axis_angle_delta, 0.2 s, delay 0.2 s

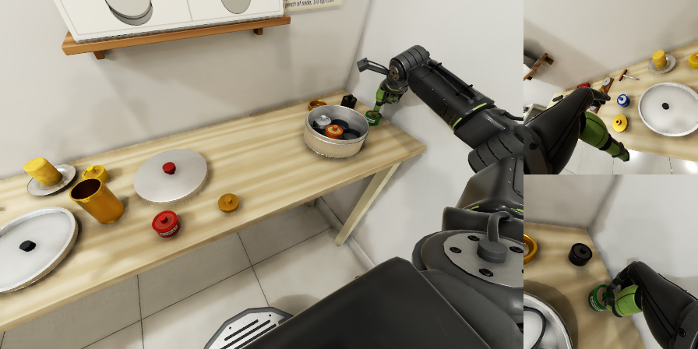R 494 -667 50, 3 -3 -100, 59 -80 4, 2, tips 15 36 124, 16 60 125, 7 45 63, -10 41 57, -22 41 51. L 384 424 196, 3 1 -100, -89 -46 -3, 96, tips 15 12 123, 21 -106 124, 4 -106 125, -13 -107 122, -28 -104 102. Base. Camera 91 -35 450, 59 -29 -75, -44 -90 0

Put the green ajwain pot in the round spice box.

right position: 0.1 0.5 2.8; rotation: 0.02 0.01 1.00 3.6; gripper: 0.0; thumb: 0.2 1.3 -0.4; index: 0.2 -1.2 -0.4; middle: 0.0 0.0 0.0; ring: 0.0 0.1 -0.1; little: 0.0 0.0 0.0
left position: 0.0 0.0 0.0; rotation: -0.64 0.77 0.00 0.1
base: 0.0 0.0 0.0
